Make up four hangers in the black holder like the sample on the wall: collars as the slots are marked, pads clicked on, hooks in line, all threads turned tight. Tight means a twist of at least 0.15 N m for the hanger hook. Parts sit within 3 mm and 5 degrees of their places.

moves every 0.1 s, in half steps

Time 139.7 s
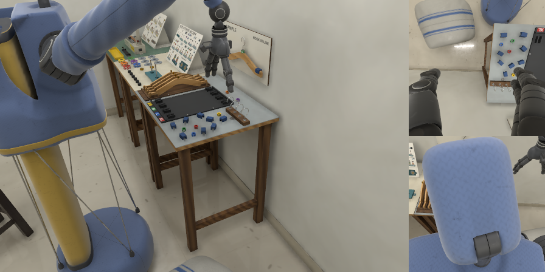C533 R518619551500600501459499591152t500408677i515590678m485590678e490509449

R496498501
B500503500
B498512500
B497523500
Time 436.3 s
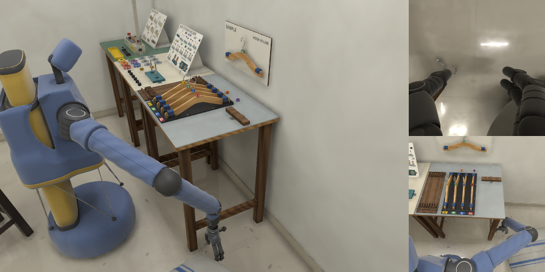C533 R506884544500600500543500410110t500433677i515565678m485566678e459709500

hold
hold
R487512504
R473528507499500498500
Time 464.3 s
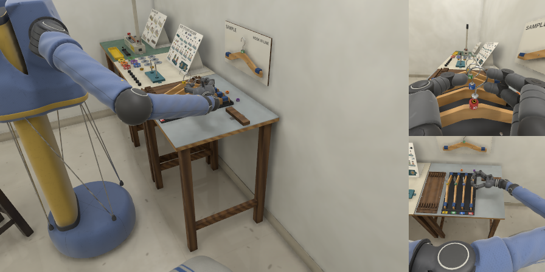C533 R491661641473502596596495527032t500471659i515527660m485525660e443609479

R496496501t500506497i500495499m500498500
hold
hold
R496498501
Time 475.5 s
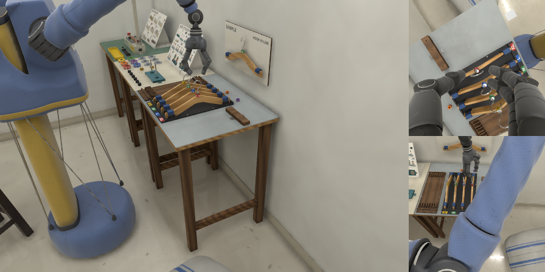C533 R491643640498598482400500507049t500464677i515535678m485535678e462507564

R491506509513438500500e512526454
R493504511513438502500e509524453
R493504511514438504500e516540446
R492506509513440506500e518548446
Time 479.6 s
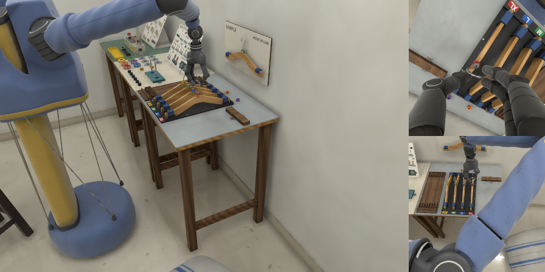C533 R492660644500600500422500562020t500478677i515520678m485521678e473538544

R501498496499602498500
R500498494499600498500e504524488
R498498494500600500500
R496498495500600500500e503518491
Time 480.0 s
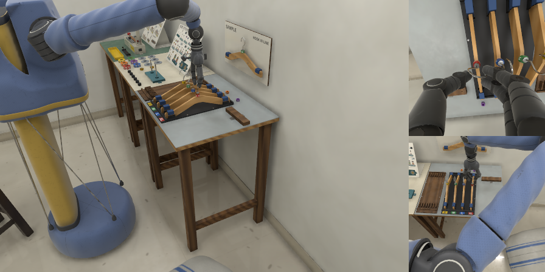C533 R492660643500600500485500599020t500479677i515521678m485521678e474542542

R496498495499600498500i500499500
R494496496499596498500
R494496496500594500500t500499499e503520489
R494498496500596500500
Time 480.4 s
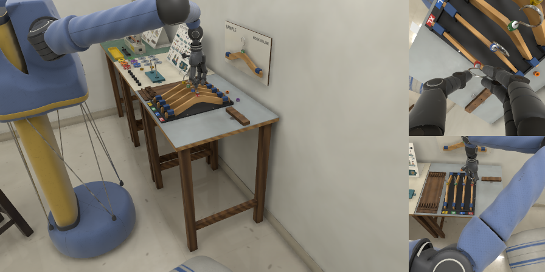C533 R492660641500600500554500584020t500478677i515521678m485521678e475546540

R495494497499576498500e499504492
R496488499500516500500e492468503
R499476503500460500500
R499460504500442500500t500500501
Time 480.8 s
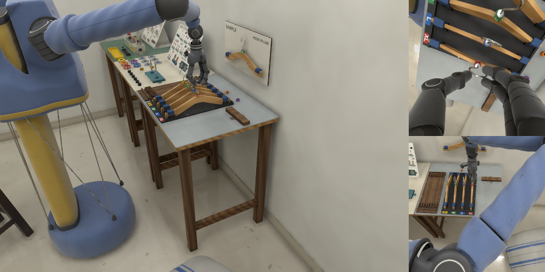C533 R492658641500600500568500573020t500478676i515520678m485521678e473541540

R499458504500440500500
R500472506500426500500
R500492506500412500500
R500498506498404501500
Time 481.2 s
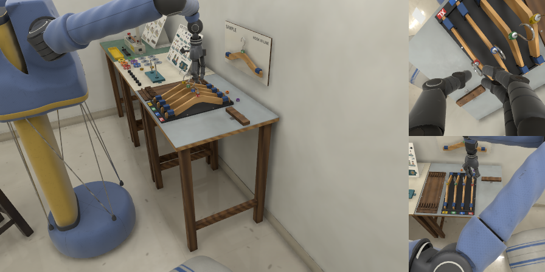C533 R492653642500600500520500598020t500478677i515520678m485521678e472537540

R498496507498400501500e497486511
R495496510500400500500
R492496509500400500500e497484509
R491498505500400500500e497484509
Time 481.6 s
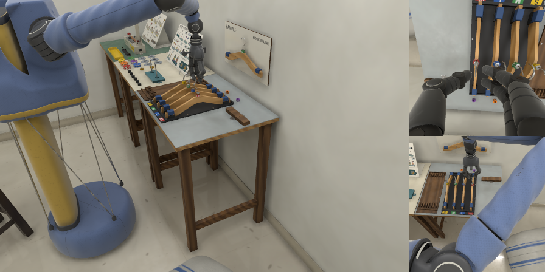C533 R492653644500600500448500586020t500478677i515520678m485521678e472534543

R493496504501400502500e495482510
R493496504501402502500e495484510
R491496505500400500500e495482510
R491498503500400500500e496484508
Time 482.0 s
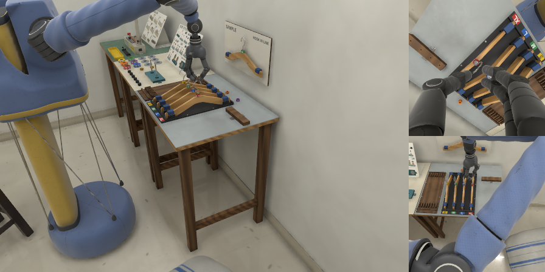C533 R491653644500600500404500528020t500478677i515520678m485521678e470529545

R490496501500400500500e496484506
R489498499500402500500e495486504
R491498499500402500500e493484504
R491504499500410500500e495488504
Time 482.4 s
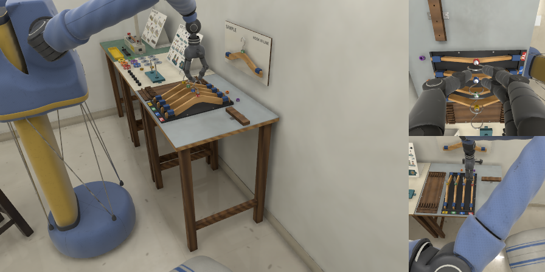C533 R489653644500600500410500456020t500478677i515520678m485521678e469524546

R491512499500424500500e497488509
R493524498500450500500e500492513
R496532501e506508511
R499526503500526500500e511524501
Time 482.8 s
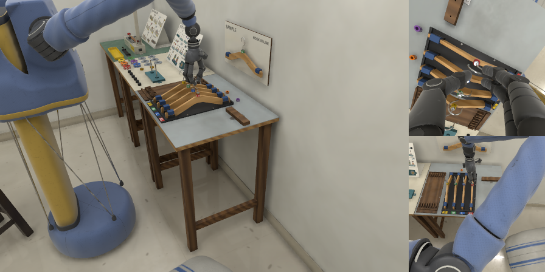C533 R488658644500600500433500425020t500478677i515520678m485521678e469522549

R503512501500568500500e511530496
R505502503499592498500e512530492
R504500505501598497500
R503498503499600498500e509528491
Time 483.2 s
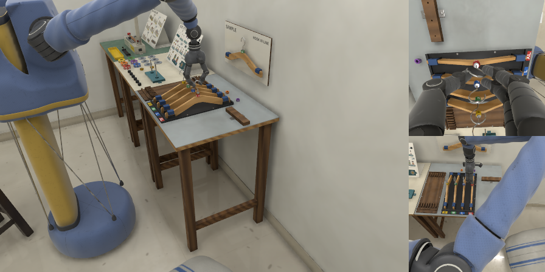C533 R490660644500600500403500476020t500478677i515520678m485521678e471528548

R503498501500600500500
R503498501500600500500t500501500e508524491
R504498499500598500500i500501500
R504498499499598498500
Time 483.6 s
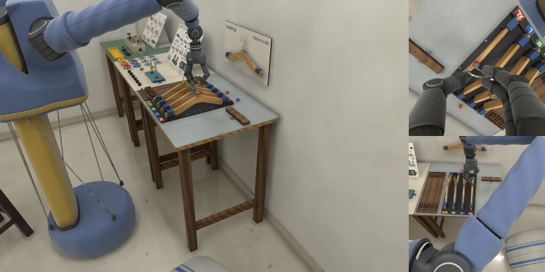C533 R491660644500600500412500548020t500478677i515520678m485521678e472533546

R503498497499598498500t500501499e507524489
R501498496499600498500
R499496496500598500500e504522488
R498498494500600500500i500499500
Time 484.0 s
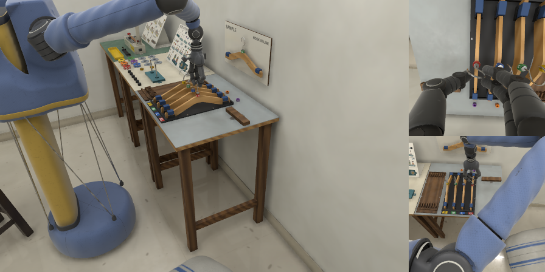C533 R492660643500600500467500594020t500479676i515521678m485521678e473537544

R498496494499600498500t500499500e504524488
R496498493499598498500
R494498496500598500500e504522486
R494498494500596500500t500499501
